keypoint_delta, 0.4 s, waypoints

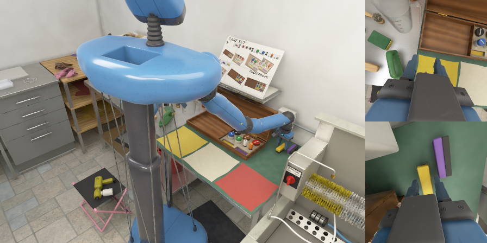R 630 1047 1295, 11 99 9, 63 0 -78, 42. L -5 878 1524, 42 83 37, 67 0 -75, 44. Base. Camera 1949, 0 56 83, 100 0 0

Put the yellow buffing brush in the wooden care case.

R499514501501500501501500501 L499500500501500500501500500 B500500500
